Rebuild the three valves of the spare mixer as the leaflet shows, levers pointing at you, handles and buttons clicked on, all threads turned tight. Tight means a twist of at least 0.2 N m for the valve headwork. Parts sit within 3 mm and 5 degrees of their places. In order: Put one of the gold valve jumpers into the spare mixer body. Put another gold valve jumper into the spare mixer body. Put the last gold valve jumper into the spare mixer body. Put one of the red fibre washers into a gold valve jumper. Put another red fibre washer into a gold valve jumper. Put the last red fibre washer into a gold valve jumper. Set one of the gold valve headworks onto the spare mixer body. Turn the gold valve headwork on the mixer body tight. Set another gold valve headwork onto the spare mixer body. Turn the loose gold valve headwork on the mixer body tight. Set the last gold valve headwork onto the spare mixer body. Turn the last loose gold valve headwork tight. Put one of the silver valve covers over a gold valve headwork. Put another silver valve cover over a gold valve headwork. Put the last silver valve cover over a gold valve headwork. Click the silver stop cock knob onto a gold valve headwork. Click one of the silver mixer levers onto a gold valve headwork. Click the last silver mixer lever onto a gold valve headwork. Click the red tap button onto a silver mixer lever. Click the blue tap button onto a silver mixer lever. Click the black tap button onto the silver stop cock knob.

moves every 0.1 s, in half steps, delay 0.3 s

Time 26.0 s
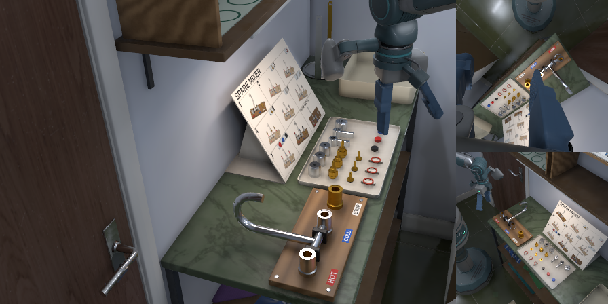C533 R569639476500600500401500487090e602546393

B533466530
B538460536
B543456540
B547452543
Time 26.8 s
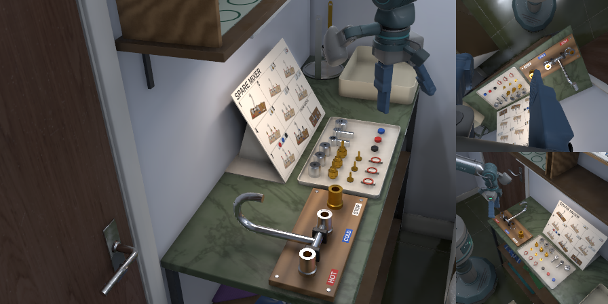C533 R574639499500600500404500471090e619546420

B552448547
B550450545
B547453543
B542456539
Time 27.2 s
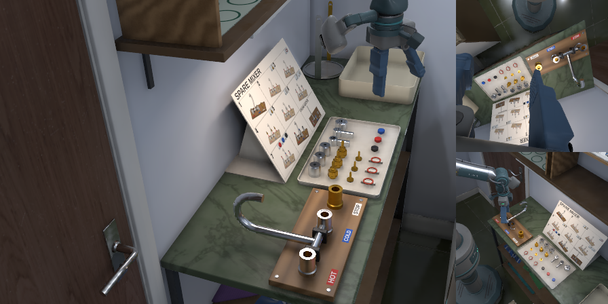C533 R576639518500600500409500458090e631546445

B537461535
B532466529
B526473524
B519480518
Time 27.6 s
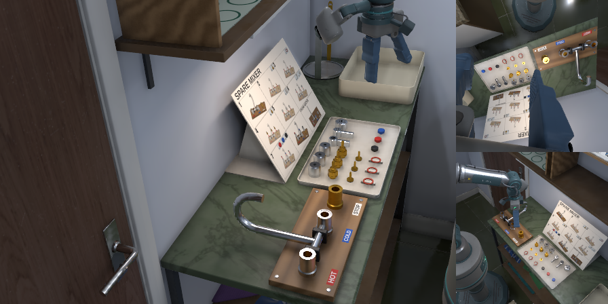C533 R575639534500600500415500448090e639546468

B512487512
hold
hold
hold
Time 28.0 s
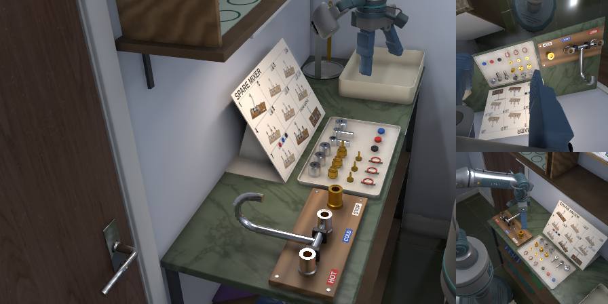C533 R574639543500600500418500442090e642546483

hold
hold
hold
hold
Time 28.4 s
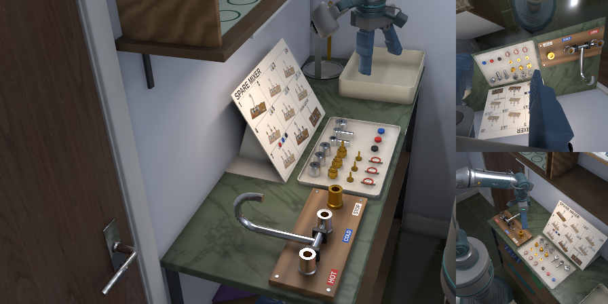C533 R574639543500600500418500442090e643546485

hold
R503502499
R503512499e497514501
R503528499e499532502
R501544498e497546501
R501552498e496548503
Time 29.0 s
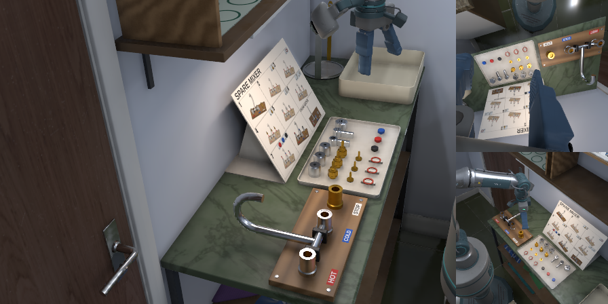C533 R574640543500600500418500442090e642546485

R501552498e496546503
R503548499e496546503
R503544499e499546502
R504542497e499546502
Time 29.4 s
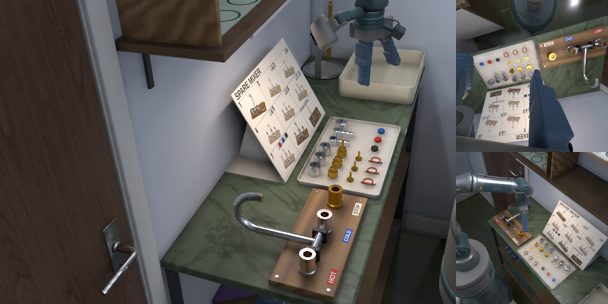C533 R574648543500600500418500442090e642554485

R502542496e500544500
R501540498e499544502
R503540499e499544502
R503534499e500544500
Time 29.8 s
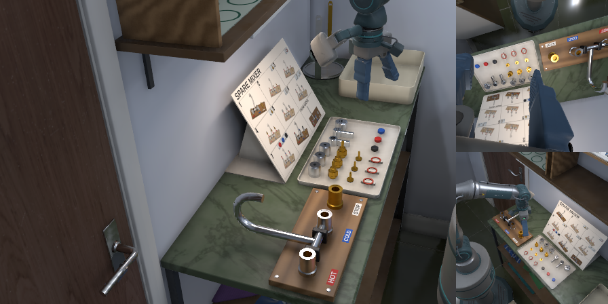C533 R574658543500600500418500442090e642563485

R503520499e501534498
hold
hold
hold
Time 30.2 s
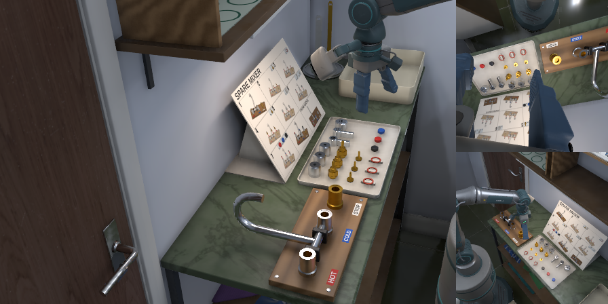C533 R574666543500600500418500442090e642571485

hold
hold
R500504500500496500460
R498512504500492500460
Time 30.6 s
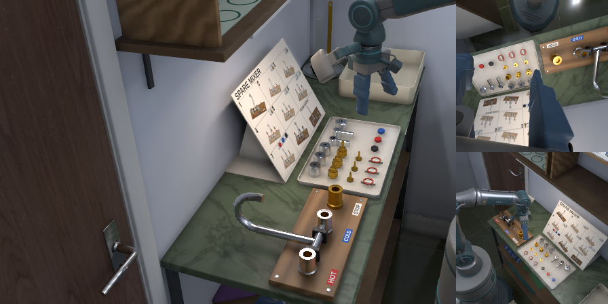C533 R574667543500600500418500442090e642573485

R497532510500486500460
R496554513500480500460
R495578515500474500462
R493594519500472500500
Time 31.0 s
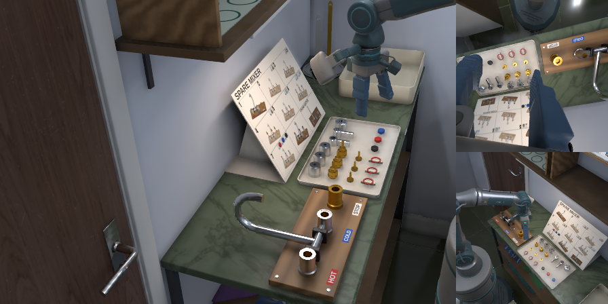C533 R574669544500600500421500439069e642574485

R494604521500470500500
R494606521502468501500
R495606520501468503500
R493600519501470503500
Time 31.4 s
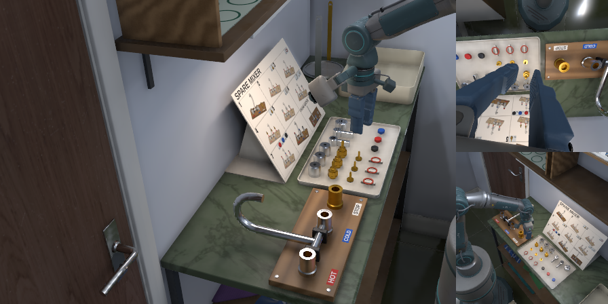C533 R572685548501600499433500426018e635575492

R494588517502474501500
R496570513502478501500
R498548508502486501500
R500528504502492501500
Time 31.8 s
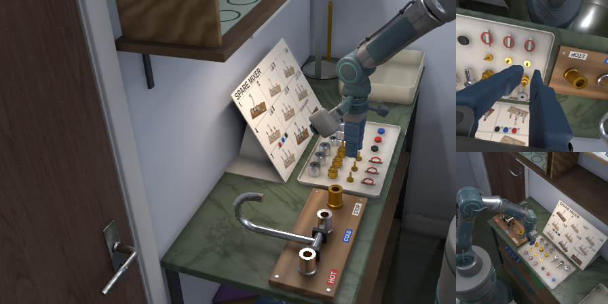C533 R570706552500600499450499413018e624580502

R501512503502496501500
hold
hold
hold
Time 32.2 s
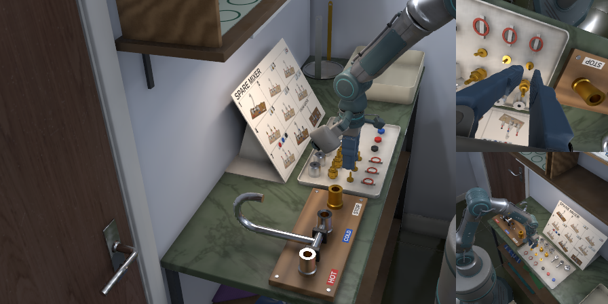C533 R569716554500600500459500409018e618583508

hold
hold
R503494499
hold
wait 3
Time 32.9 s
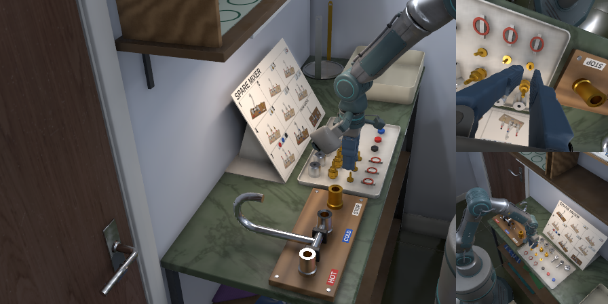C533 R570716554500600500459500409018e618584508

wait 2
R506510496
R511520496
R511524496
R505520498
R503524499
R503528499
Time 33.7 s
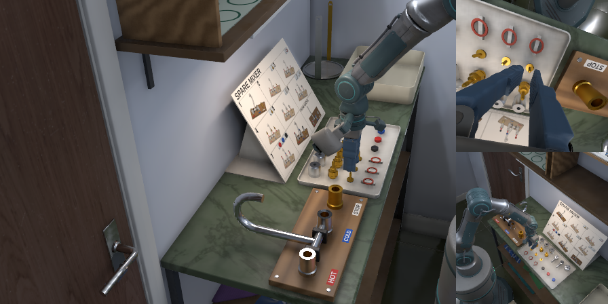C533 R570718554500600500459500409018e617584509

R502528501
R502520501
R503510499499500502500
hold
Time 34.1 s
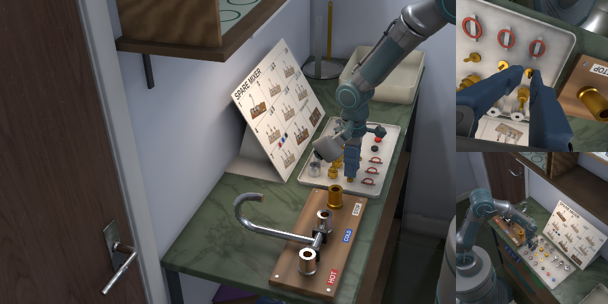C533 R571723554500600500459500409018e615586512

hold
hold
hold
R502498501500500500483
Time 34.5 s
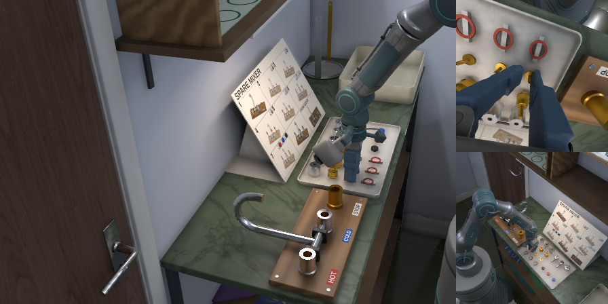C533 R571726554500600500459500409018e613587513

hold
hold
hold
hold
hold
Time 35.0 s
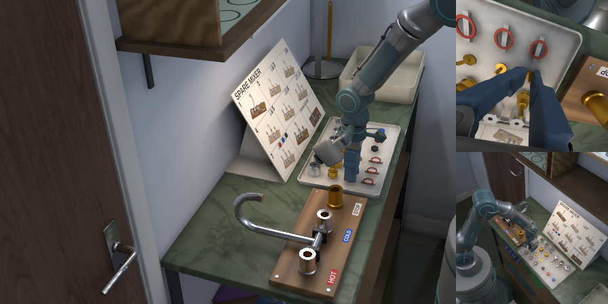C533 R571726554500600500459500409005e613587513

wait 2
R501486498
R500472496
R497448492
R493430483
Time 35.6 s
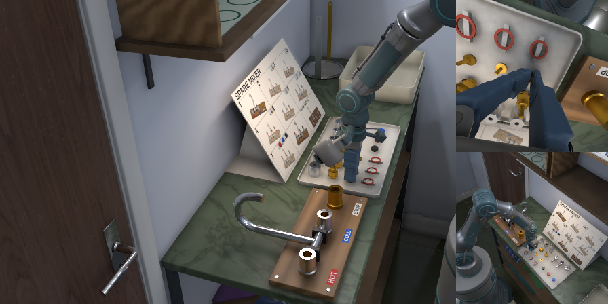C533 R571726554500600500459500409004e613587513

R480420459
R467424432
R453446407
R447470395
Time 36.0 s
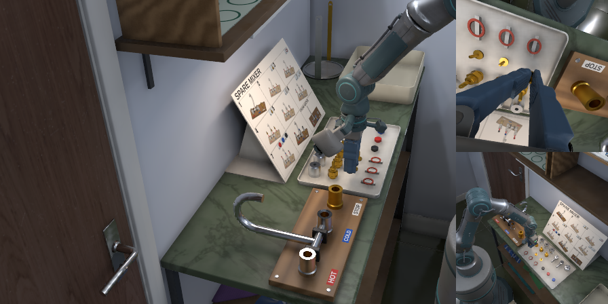C533 R570715552500600500459500409004e618583508

R444486389
R444490389
R444490389
R445490390495500502500
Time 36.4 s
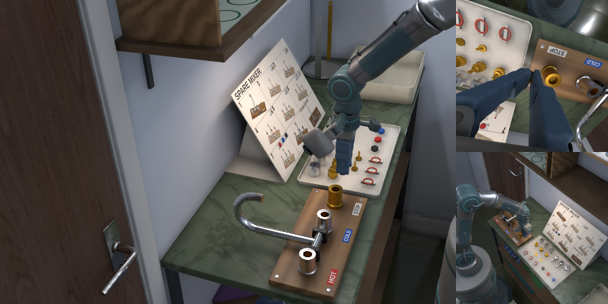C533 R560706533500600501459501409004e621579497

R444490389
R444490389
R444492387
R444492387
